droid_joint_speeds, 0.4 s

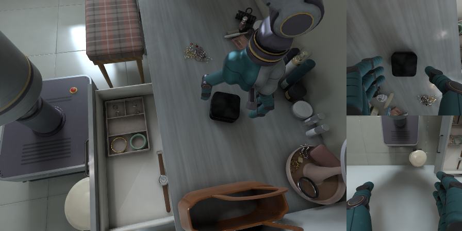R joints -36 29 -7 109 -17 53 -49, 550 55 1093, 0 0 -100, 0 100 0, 202, tips 0 -119 232, 37 116 235, 0 116 235, -37 116 235. L joints 61 36 -13 81 2 45 -2, 290 909 854, 0 -1 -100, -35 -94 1, 139, tips 0 85 232, 37 -82 235, 0 -82 235, -37 -82 235. Torso joints 105. Camera 551 635 1434, -37 11 -92, 18 98 5

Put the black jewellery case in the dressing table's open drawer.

[0.00, 0.00, 0.00, 0.00, 0.00, 0.00, 0.00, 0.00, 0.000, 0.000, 0.000, 0.000, 0.000, 0.000, 0.000, 0.000, 0.000, 0.000, 0.000, 0.000, 0.02, 0.14, 0.01, -0.04, 0.02, -0.09, 0.00, 0.45, 0.000, -0.027, 0.000, 0.000, 0.038, 0.000, 0.000, 0.041, 0.000, 0.000, 0.041, 0.000, 0.000]
